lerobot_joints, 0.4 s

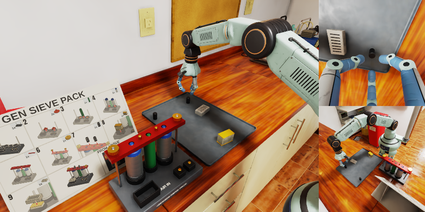R joints 14 55 49 1 71 6, 650 -159 83, 0 0 -100, 94 -35 0, 36, tips 0 -26 147, 22 13 147, -22 13 147. Torso joints 307. Base. Camera 98 545 570, 62 -56 -55, -68 -73 -2
{"j1.pos": 13.6, "j2.pos": 54.8, "j3.pos": 48.7, "j4.pos": 1.2, "j5.pos": 71.3, "j6.pos": 6.5, "grip.pos": 25, "thumb_x.pos": 0.0, "thumb_y.pos": -26.0, "thumb_z.pos": 146.5, "index_x.pos": 22.3, "index_y.pos": 12.8, "index_z.pos": 146.6, "middle_x.pos": -22.5, "middle_y.pos": 12.8, "middle_z.pos": 146.7, "t1.pos": 307.1, "forward.pos": 0.0, "left.pos": 0.0, "turn_left.pos": 0.0}

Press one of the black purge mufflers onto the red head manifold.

{"j1.pos": 13.5, "j2.pos": 57.3, "j3.pos": 50.2, "j4.pos": 1.2, "j5.pos": 67.2, "j6.pos": 6.5, "grip.pos": 25, "thumb_x.pos": 0.0, "thumb_y.pos": -26.1, "thumb_z.pos": 146.8, "index_x.pos": 22.4, "index_y.pos": 13.4, "index_z.pos": 146.8, "middle_x.pos": -22.7, "middle_y.pos": 13.0, "middle_z.pos": 146.8, "t1.pos": 307.1, "forward.pos": -0.2, "left.pos": -0.1, "turn_left.pos": 0.0}
